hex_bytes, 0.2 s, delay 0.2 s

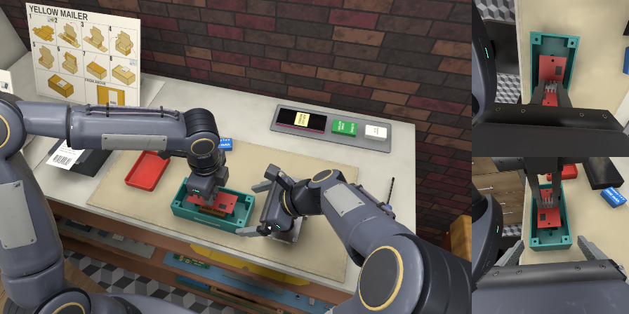R 6 673 366, -68 69 23, 32 0 95, 110. L -85 656 397, 0 100 0, 32 0 95, 23. Base. Camera 1542, -3 79 61, 100 4 0

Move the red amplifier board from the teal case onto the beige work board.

8008008008008008000007FE8007F6800800800D7B800800800
